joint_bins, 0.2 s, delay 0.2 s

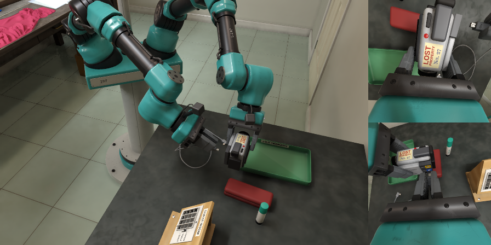R joints -18 63 57 47 22 102, 856 97 165, 56 67 -48, 77 -64 1, 10. L joints -5 55 63 -6 40 -36, 852 200 136, 38 -29 -88, -64 -77 -3, 60. Camera 1361 -145 743, -71 23 -67, 31 95 0

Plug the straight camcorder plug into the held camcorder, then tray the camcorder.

127 131 124 126 127 131 1 128 128 128 128 128 128 135
